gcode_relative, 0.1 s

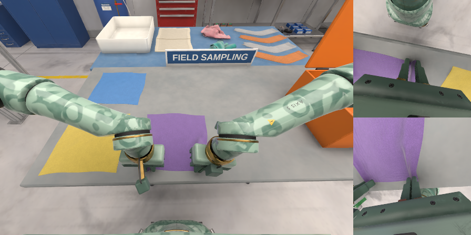R 310 -70 17, 1 26 -97, -2 -97 -26, 2. L 314 88 13, 0 -1 -100, 2 100 -1, 16. Base. Head 0 52. Camera 161 0 468, 62 0 -78, 0 -100 0

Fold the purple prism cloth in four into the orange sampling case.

T1 G91 G1 X0.0 Y0.0 Z0.0 A0.0 B0.0 C0.0 S0.0
T2 G91 G1 X0.9 Y-0.7 Z-1.0 A0.0 B0.0 C0.0 S9.9
